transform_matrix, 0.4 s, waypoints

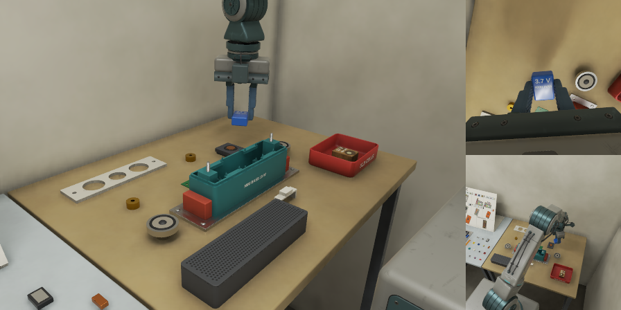R 621 -66 881, 1 -1 -100, -80 -60 0, 33. Camera 70 514 1138, 64 -65 -41, -70 -71 2
matrix: 0.603 -0.798 0.009 0.621 -0.798 -0.603 -0.008 -0.066 0.012 -0.003 -1.000 0.881; gripper: 0.033

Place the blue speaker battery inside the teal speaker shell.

matrix: 0.932 -0.362 0.000 0.546 -0.362 -0.932 0.002 0.010 0.000 -0.002 -1.000 0.900; gripper: 0.025
